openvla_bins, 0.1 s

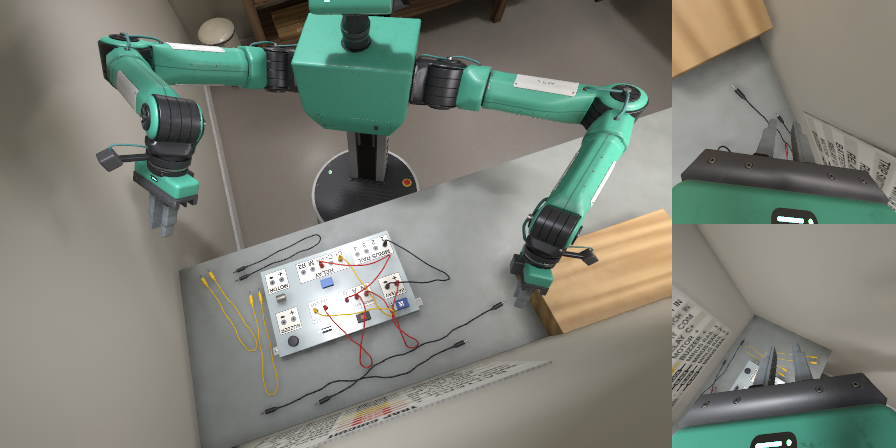R -331 4 635, -34 82 47, -82 -50 29, 22. L 433 174 791, -1 81 59, -35 55 -76, 22. Base. Camera 1033, -10 -38 -92

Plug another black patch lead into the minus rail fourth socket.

128 128 128 128 128 128 52 129 130 134 140 159 142 50 128 128 128
